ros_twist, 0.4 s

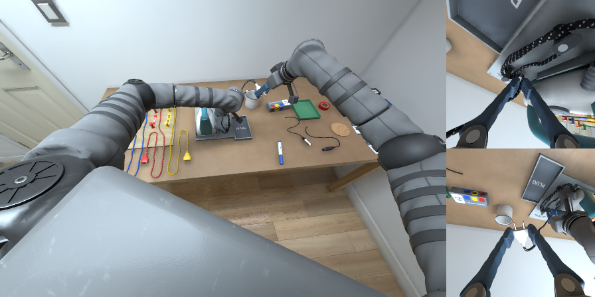R 687 99 1008, 39 45 -81, -83 55 -9, 33. L 662 303 832, 42 45 -79, -85 49 -17, 5. Camera 85 29 1415, 51 22 -83, 40 -92 0

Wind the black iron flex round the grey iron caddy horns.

right_twist: {linear: {x: -0.039, y: -0.045, z: -0.010}, angular: {x: 0.00, y: 0.00, z: 0.00}}
right_gripper: {position: 0.000}
left_twist: {linear: {x: -0.040, y: -0.046, z: -0.010}, angular: {x: 0.04, y: 0.05, z: -0.08}}
left_gripper: {position: 0.000}
